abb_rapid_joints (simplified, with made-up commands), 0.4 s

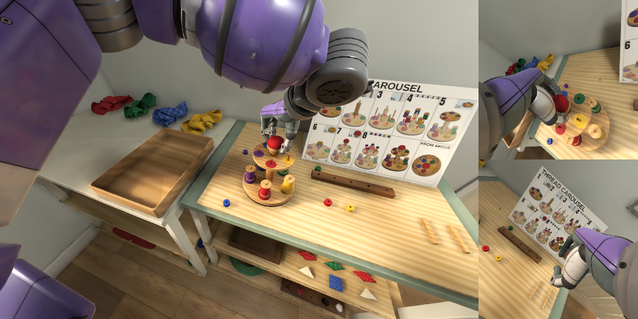R joints 102 72 -43 105 -102 83 -161, 534 -345 231, 0 0 -100, 99 17 0, 12, tips 17 28 106, 18 66 108, 6 43 74, -10 40 66. L joints 153 15 -114 101 85 -91 125, 537 48 182, 0 0 -100, -72 -69 0, 39, tips 16 -19 124, 24 -73 125, 6 -73 125, -10 -42 56. Torso joints 330. Base. Head 20 43. Camera 190 28 436, 69 24 -68, 33 -94 0
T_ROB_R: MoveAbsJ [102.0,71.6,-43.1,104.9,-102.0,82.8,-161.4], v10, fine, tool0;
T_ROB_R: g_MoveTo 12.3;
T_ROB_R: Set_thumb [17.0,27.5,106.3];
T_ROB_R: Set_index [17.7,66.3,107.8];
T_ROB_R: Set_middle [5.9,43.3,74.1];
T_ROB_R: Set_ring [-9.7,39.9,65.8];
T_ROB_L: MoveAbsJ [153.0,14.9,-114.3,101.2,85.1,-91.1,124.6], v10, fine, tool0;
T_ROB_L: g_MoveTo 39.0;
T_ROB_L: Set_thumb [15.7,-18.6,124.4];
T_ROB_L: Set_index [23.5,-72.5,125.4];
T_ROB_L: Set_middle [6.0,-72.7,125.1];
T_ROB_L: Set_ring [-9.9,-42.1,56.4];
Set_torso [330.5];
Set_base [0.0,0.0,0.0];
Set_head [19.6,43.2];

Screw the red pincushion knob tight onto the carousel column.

T_ROB_R: MoveAbsJ [102.0,71.6,-43.2,104.9,-102.0,82.8,-161.4], v10, fine, tool0;
T_ROB_R: g_MoveTo 12.4;
T_ROB_R: Set_thumb [16.9,27.3,106.3];
T_ROB_R: Set_index [16.9,66.4,107.7];
T_ROB_R: Set_middle [5.9,43.4,74.3];
T_ROB_R: Set_ring [-9.8,39.9,65.9];
T_ROB_L: MoveAbsJ [151.5,33.8,-112.1,114.3,72.4,-62.8,77.4], v200, fine, tool0;
T_ROB_L: g_MoveTo 24.0;
T_ROB_L: Set_thumb [16.1,-37.3,120.5];
T_ROB_L: Set_index [22.8,-65.5,123.2];
T_ROB_L: Set_middle [6.0,-65.0,122.4];
T_ROB_L: Set_ring [-9.9,-41.6,56.7];
Set_base [0.0,-0.2,0.0];
